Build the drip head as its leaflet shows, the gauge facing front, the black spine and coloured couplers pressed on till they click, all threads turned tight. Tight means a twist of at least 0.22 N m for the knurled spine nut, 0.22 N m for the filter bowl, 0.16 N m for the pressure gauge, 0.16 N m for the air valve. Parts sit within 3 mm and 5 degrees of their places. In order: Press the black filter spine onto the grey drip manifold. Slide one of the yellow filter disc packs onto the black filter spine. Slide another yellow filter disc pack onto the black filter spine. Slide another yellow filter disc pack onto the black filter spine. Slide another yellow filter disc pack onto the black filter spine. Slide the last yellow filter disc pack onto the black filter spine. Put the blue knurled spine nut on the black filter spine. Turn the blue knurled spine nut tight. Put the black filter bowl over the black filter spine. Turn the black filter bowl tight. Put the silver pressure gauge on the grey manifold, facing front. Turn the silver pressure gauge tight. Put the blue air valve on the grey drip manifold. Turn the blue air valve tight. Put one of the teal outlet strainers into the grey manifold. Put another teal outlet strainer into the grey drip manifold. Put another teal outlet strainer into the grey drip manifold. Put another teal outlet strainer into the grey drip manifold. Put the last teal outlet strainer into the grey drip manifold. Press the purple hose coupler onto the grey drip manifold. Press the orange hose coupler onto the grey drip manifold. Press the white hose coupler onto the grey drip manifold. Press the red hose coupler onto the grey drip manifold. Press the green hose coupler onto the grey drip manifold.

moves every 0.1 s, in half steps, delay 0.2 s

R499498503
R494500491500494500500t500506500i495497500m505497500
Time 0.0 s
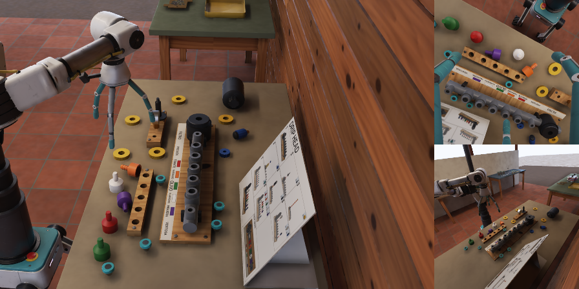C535 R428696549500600500508500600175t500404700i583548700m417548700e377637478

R489506474500488500500t500512500i490494500m510494500
R482514449500478500500t500512500i490494500m510494500
R475520428500470500500t500511500i491495500m509495500
R474520424500468500500t500511500i490495500m510495500
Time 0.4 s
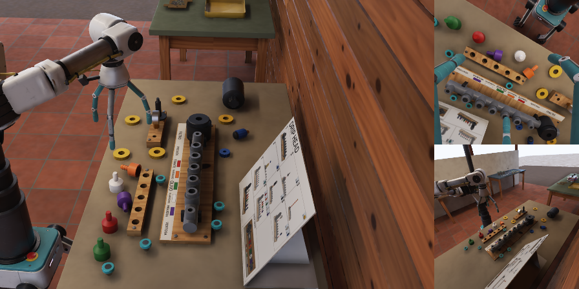C535 R427697545500600500502500600157t500415700i574542700m426542700e374638474

R478516435500472500500t500511500i490495500m510495500
R485510458498480501500t500511500i491495500m509495500
R492504481t500511500i491494500m509494500
Rt500511500i491494500m509494500
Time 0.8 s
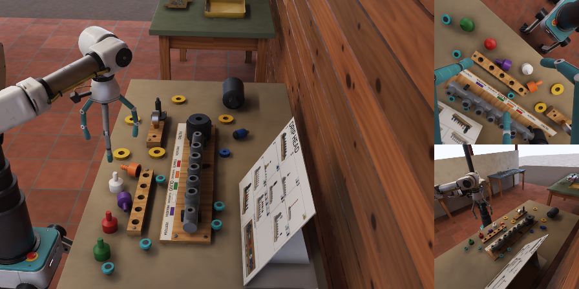C535 R423701532500600500483500599127t500431700i561535700m439535700e367644466

Rt500511500i490494500m510494500
Rt500511500i490495500m510494500
Rt500511500i490494500m510494500
Rt500511500i490494500m510494500
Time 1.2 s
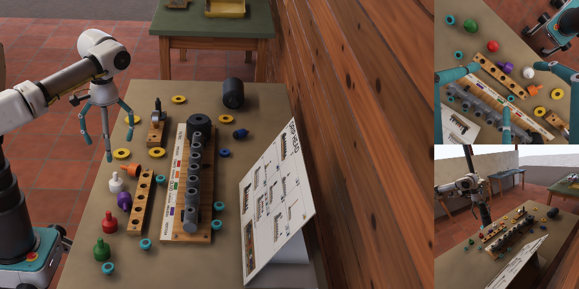C535 R423701532500600500483500598102t500444700i550529700m450529700e366644466

R497496503t500512500i490494500m510494500
Rt500512500i490494500m510494500
R498494505t500512500i490494500m511494500
R497496503t500512500i489494500m511494500
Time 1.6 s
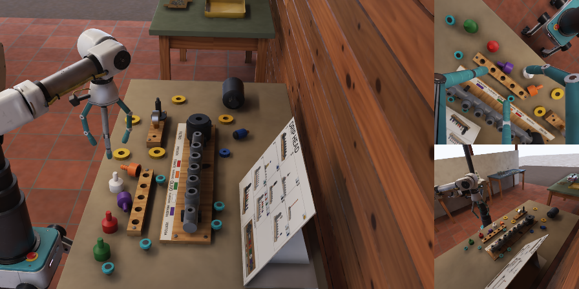C535 R423701532500600500483500598068t500461700i536520700m464520700e366644466

R497496503t500513500i489494500m511494500
Rt500506500i490495500m505497500
Rt500504500i495497500m505497500
Rt500505498i495497498m506496498 B500501500
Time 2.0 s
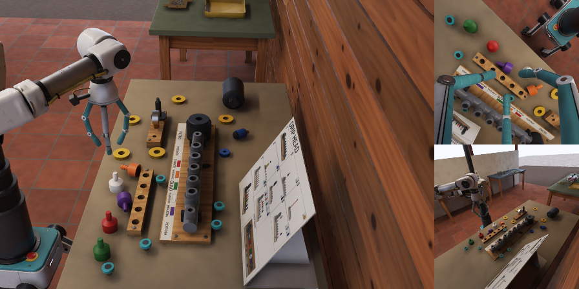C535 R423701532500600500483500598042t500474700i524514700m475514700e367644466

Rt500502500i499499500m503498500 B501506503
B502515509
Rt500498501 B504525515
B505535520
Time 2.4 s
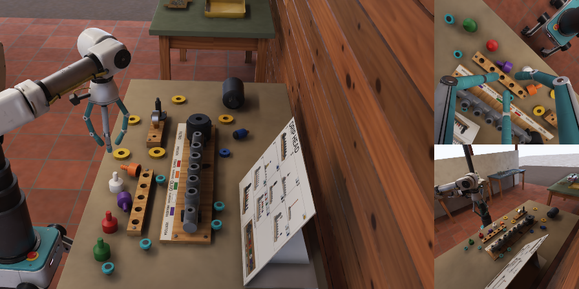C535 R424701535500600500481500598036t500476700i521512699m479512699e369644469

B506544525
B507551530
B507556534
B508561536
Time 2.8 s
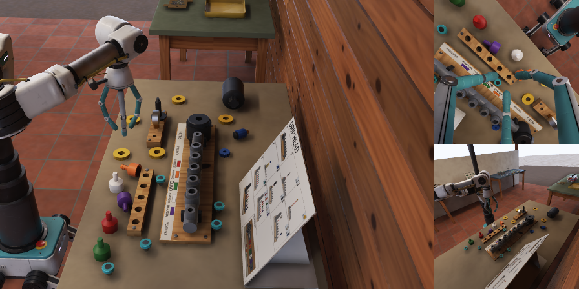C535 R432700564500600500474500597037t500476700i521512700m479512700e383643494

B508564538
B508566539
B508566540
B508565539
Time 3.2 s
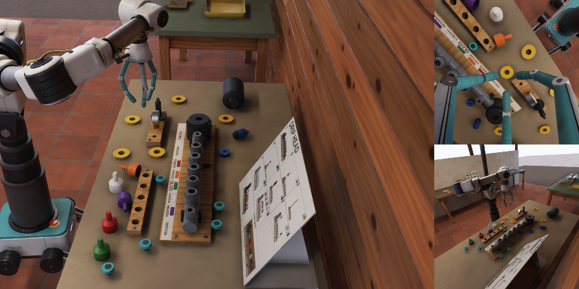C535 R440700612500600499462500592037t500476700i521512700m479512700e398643531

B508561537
R497498497502500499500 B508557534
B507551530
B506544526
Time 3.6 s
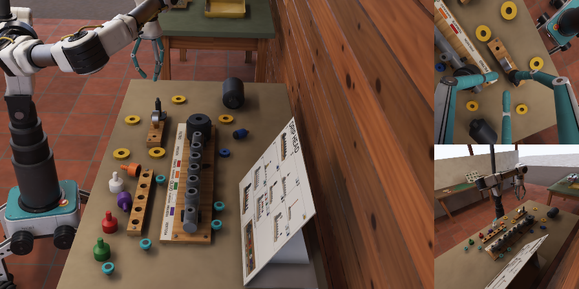C535 R442700649500600499453500588037t500476700i521512700m479512700e409644568

B505536522
B504527516
B502517510
B501507505
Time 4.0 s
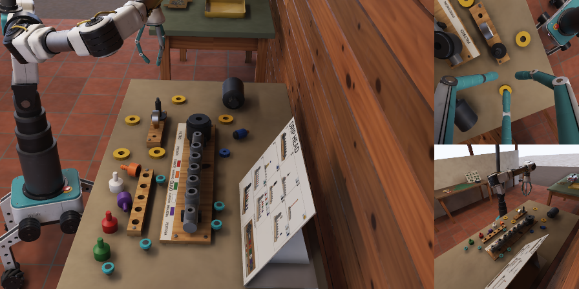C535 R441700675500600500447500585037t500476700i521512700m479512700e413644590

hold
hold
hold
hold
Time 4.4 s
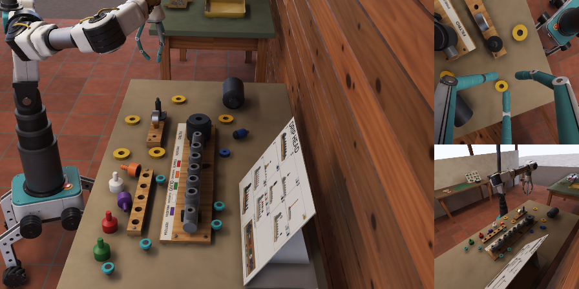C535 R441701677500600500446500584037t500476700i521512700m479512700e414644593

hold
R497514493t500501500i499500500m501500500
R500534474
R504560451
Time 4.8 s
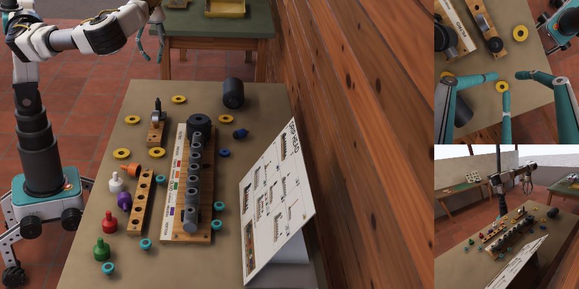C535 R441702676500600500446500584036t500476700i521512700m479512700e414644593

R505576438
R504588431
R503590434
R503578454
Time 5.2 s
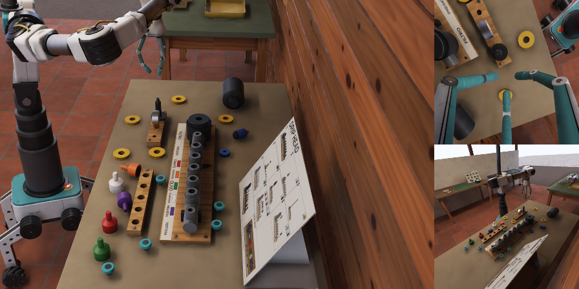C535 R442714666500600500446500584035t500477700i520512700m479512700e410652584

R500560474
R498536490
hold
hold
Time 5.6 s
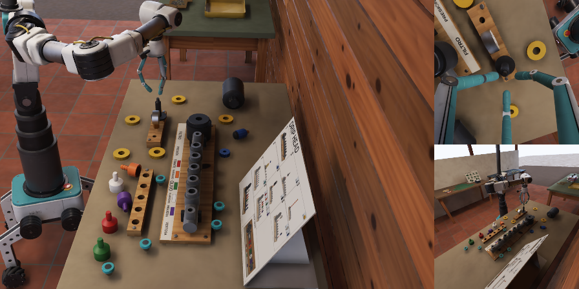C535 R443726659500600500446500584035t500477700i520512700m479512700e407658578

hold
R498526501e499506498
R500554500e498512496
R499576498
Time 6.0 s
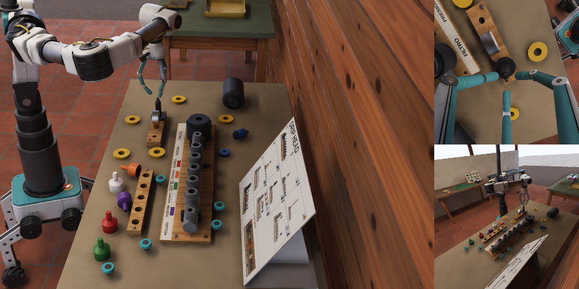C535 R443728659500600500446500584035t500477700i520512700m479512700e407659578

R499580498499500498500
R497576499
R500566500
R498544501
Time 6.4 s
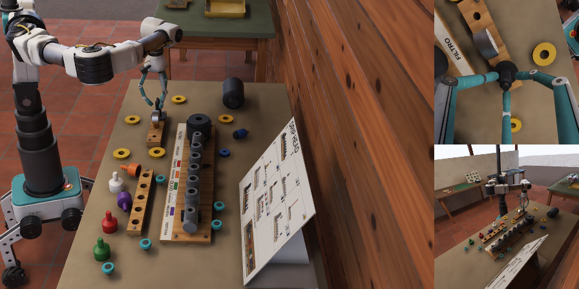C535 R443742659500600500446500584035t500477700i520512700m479512700e407662578

hold
hold
hold
R498498501500502500500t500503500i497498500m503498500
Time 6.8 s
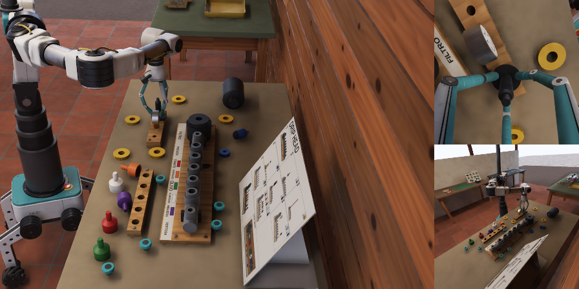C535 R443748659500600500446500584035t500477700i520512700m479512700e408664578

Rt500505500i495497500m505497500
R498498501500504500500t500506500
Rt500505500i495497500m505497500
R498496501500504500500t500505500i496497500m505497500
R498492501t500507498i492495497m508495497
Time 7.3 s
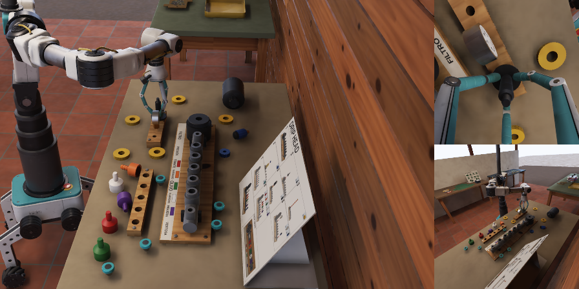C535 R443748659500600500447500585024t500482700i516509700m484509700e408665578

R496468502t500515494i481489492m519489492
R500440500t500521491i473484487m527484487
R515412490t500519493i475486489m525486489
R537402474500498500500t500519493i473484487m527484487e488470492
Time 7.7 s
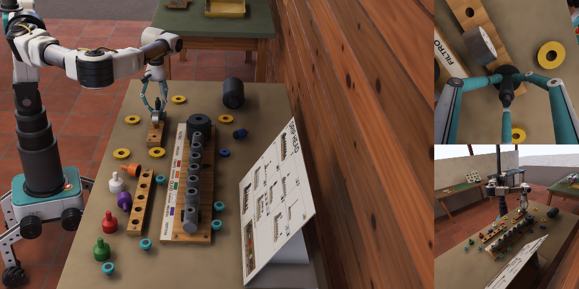C535 R443744658500600500449500586016t500487698i513508699m487508699e407663578

R567410453t500520492i471483486m529483486
R593424436
R609442423m529483485
R618454418499498498500t500521492i470483485m530482485
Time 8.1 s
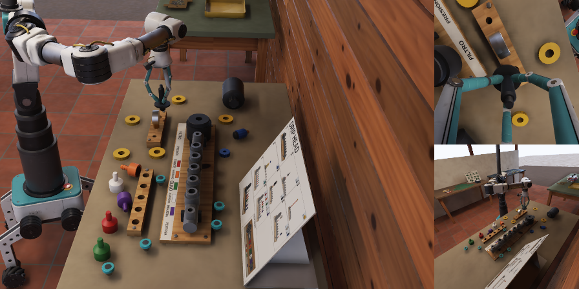C535 R452730653500600500448500585016t500487698i512508699m487508699e405659577

R616466418
R608478426
R583498443497498499500
R552516464
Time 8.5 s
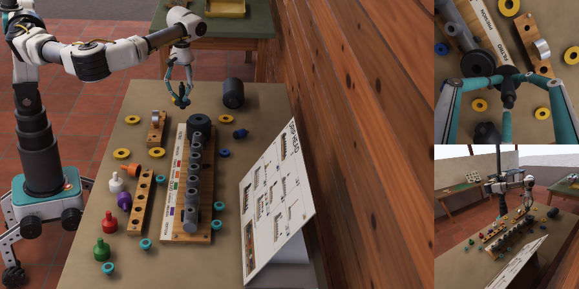C535 R475722636500600501447499585016t500487698i512508699m487508699e407658579

R524516484
hold
hold
hold
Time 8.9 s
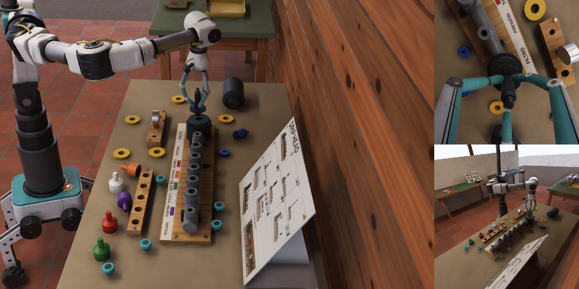C535 R482724631499600500446500584016t500487698i512508699m487508699e409659581

R498498501t500525490i464480481m536480481
R497500499506500498500t500536483i452472469m548473469
R499502498512500497500t500537482i450472467m550472467
R498504496516500498500i450471467
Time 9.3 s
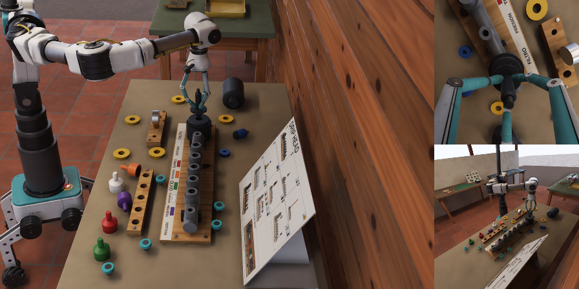C535 R482725631500600501446500584015t500488698i512508699m488508699e409659580

R498506496515500500500m550471467
R499508498511500500500
R498510501
R496510502
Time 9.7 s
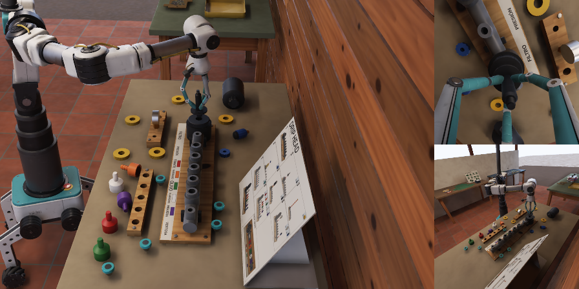C535 R483726631501600509446492584015t500488697i512508699m488508699e406661577

R496510502
R498510501i449472466m551471466
R498510501
R496514502
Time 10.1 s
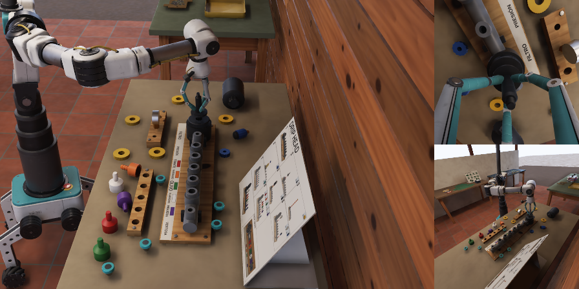C535 R483728631501599510446492584015t500488697i512508699m488508699e406662577

R496518502e500498500
R498522501i450472467m550472467e500502500
R499526503
R499530503t500538481i451471468m549471469
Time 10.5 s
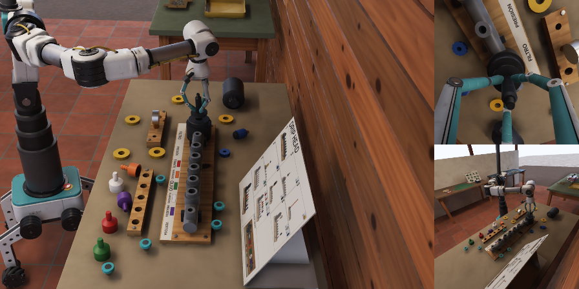C535 R483728631501599511447492584015t500488697i512508698m488508698e406662576

R501500502500500500500
hold
hold
R496502502498500501500
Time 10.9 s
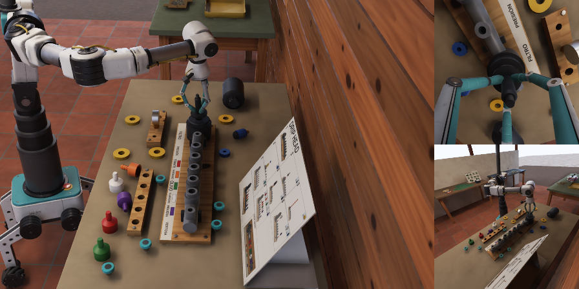C535 R483728631502599511447492584015t500488697i513507698m488508698e406662577

hold
hold
R496500502
R496498502
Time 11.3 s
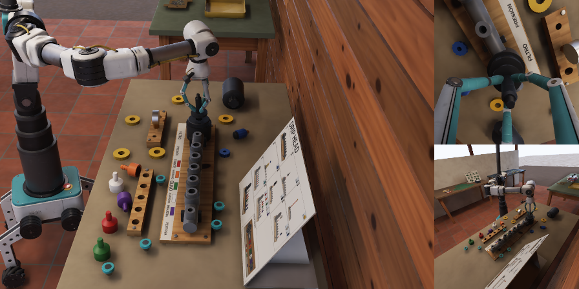C535 R483728631501599511447492584015t500488697i513507698m488508698e406662577

R498496501
R498494501
hold
R496494502
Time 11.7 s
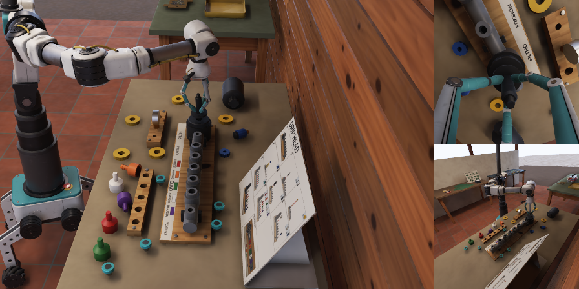C535 R483728631501599510447492584015t500488697i513507698m488508698e406662577

hold
hold
hold
R496490502
R496484502
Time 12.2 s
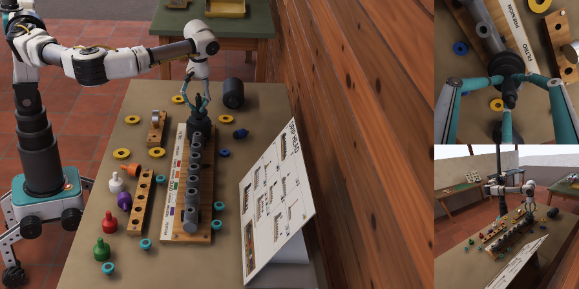C535 R483728631501599510447492584015t500488697i513507698m488508698e406661577

R496484502
Rm549470467
hold
hold
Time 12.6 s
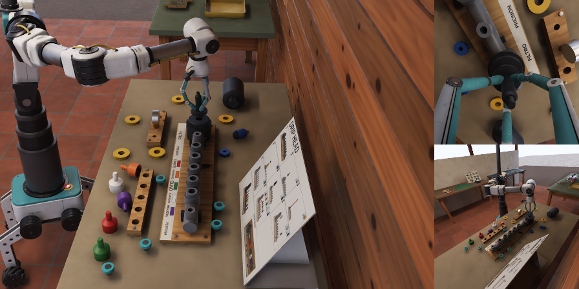C535 R483726631501599510447492584015t500488697i512507698m488508698e406661577

hold
R499500503503500501500
R499504503503500503500
R499508503503500503500
R496510502
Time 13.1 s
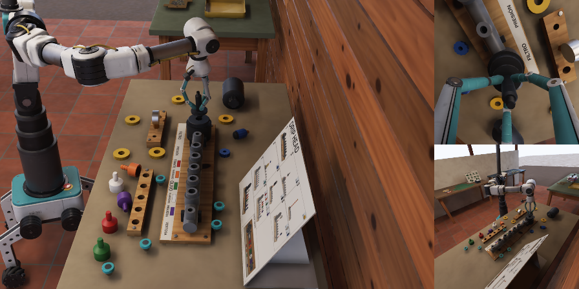C535 R483727631500599512447490584015t500488697i512507698m488508698e406661577

R496512502
R496512502
R496512502
R496516502
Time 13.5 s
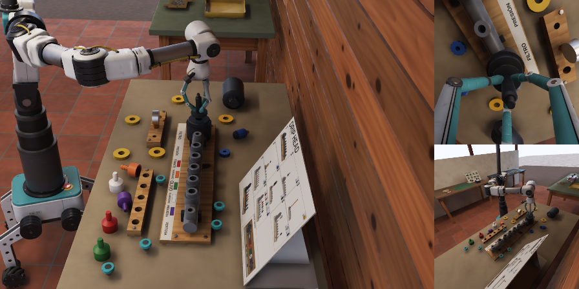C535 R483728631500599512447489584015t500488697i512507698m488508698e406662577

R498520501
R498524501
R498530501m549471469
R501500502500500500500
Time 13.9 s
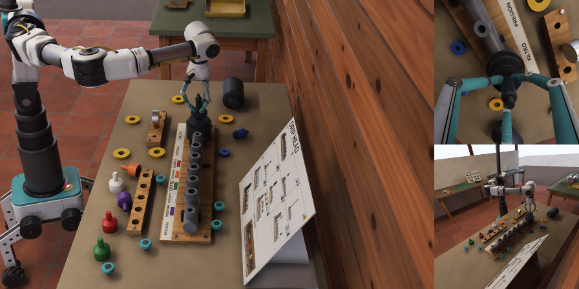C535 R483728631500599513447489584015t500488697i513507698m488507698e406662577

R499498503
R499500503
R496502502498500501500
hold
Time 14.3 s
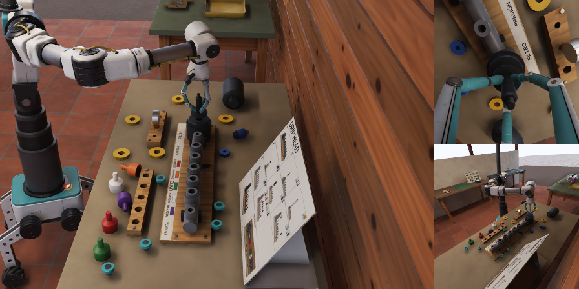C535 R483728631500599513447489584015t500488697i513507698m488508698e406663577

hold
R496500502
R496496502
R496494502
hold
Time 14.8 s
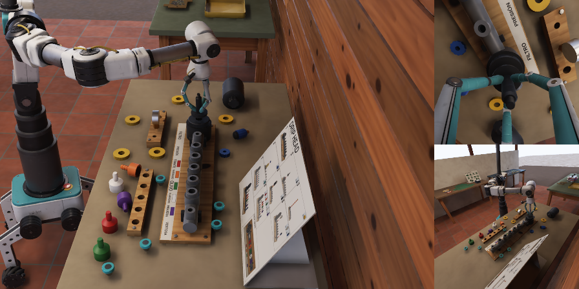C535 R483728631500599513447489584015t500488697i512507698m488508698e406662577

R496494502
hold
hold
hold
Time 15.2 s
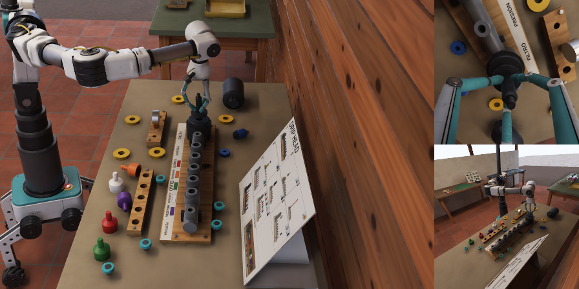C535 R483728631500599512447489584015t500488697i512507698m488508698e406662577

R498488501
R496480502
R496482502
R496490502
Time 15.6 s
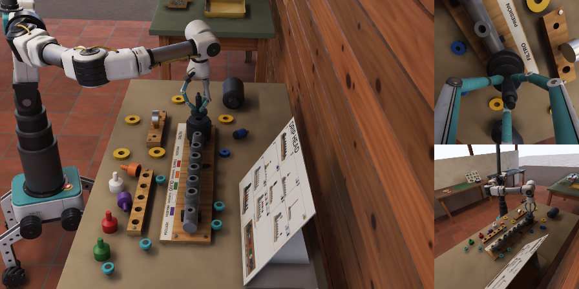C535 R483726631500599512447489584015t500488697i512507698m488508698e406662577

hold
hold
R498500501
R497502499499500503500
R497506497
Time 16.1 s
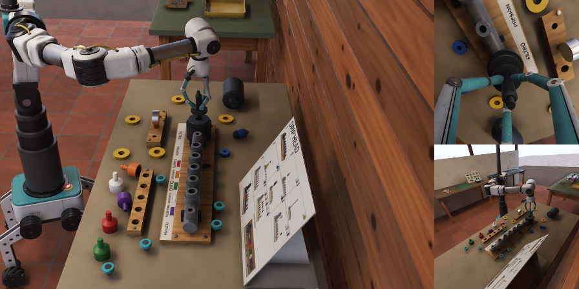C535 R483726631500599512447489584015t500488697i512507698m488508698e406662577

R497508499499500503500
R497510499
R498510501
R498510501
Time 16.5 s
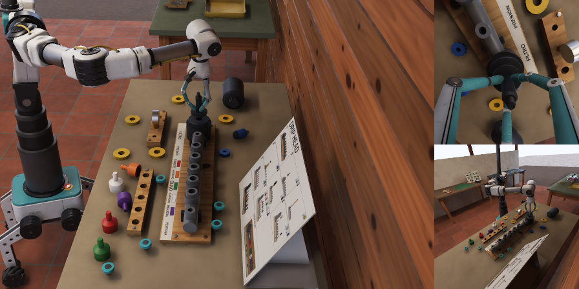C535 R483727631498599512447489584015t500488697i512507698m488508698e407662577

R496510502
R496510502
R496510502
R498510501
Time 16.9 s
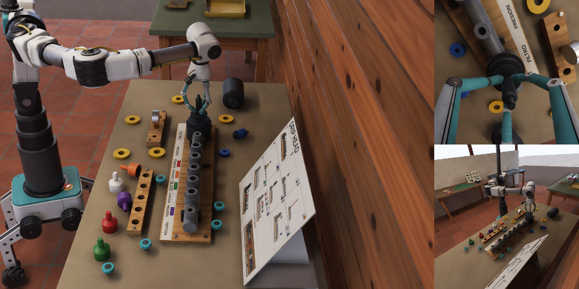C535 R483730630498599512447489584015t500488697i512507698m488508698e407663577

R496510502m550471467
R496510502
R496510502
R498510501
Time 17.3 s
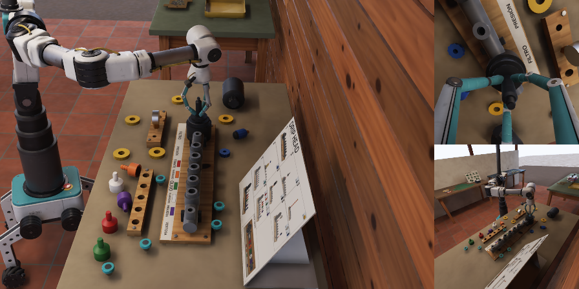C535 R483732630498599512447489584015t500488697i512507698m488508698e407664577

R498510501
R498512501
R497516499t500537482
R497520499
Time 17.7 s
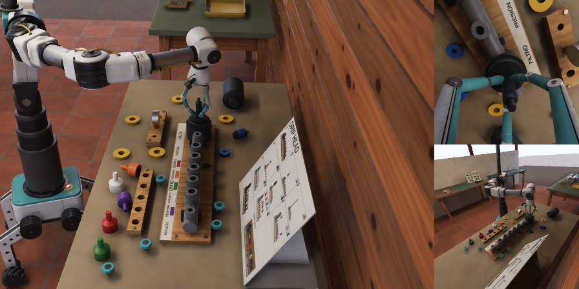C535 R483733631498599512447489584015t500489696i512508698m488508698e407664577

R497524499
R497528499
R497530499m549471468
R500500500
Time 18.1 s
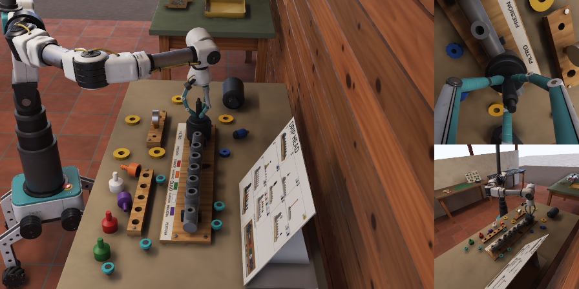C535 R483734631499599512447489584015t500489696i512508698m488508698e407665577

hold
R498500501
hold
hold
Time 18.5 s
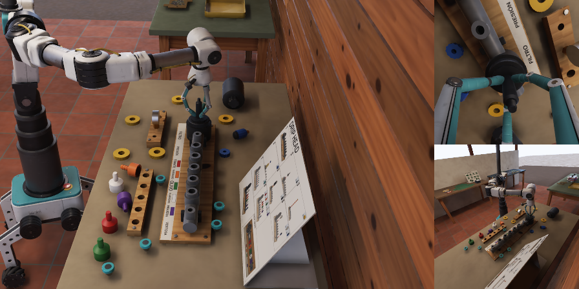C535 R483734631498599512447489584015t500489696i512508698m488508699e407665577

hold
R496498500
hold
R497494499
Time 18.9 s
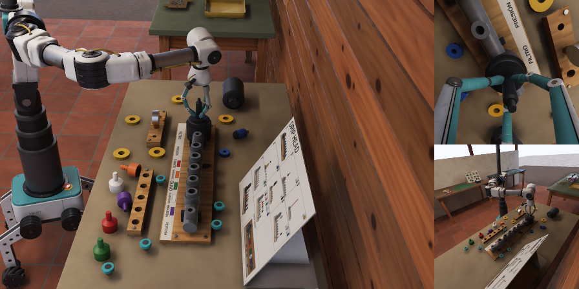C535 R483733631498599512447489584015t500489696i512508698m488508699e407664577

hold
R497492499
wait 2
R496496502
hold
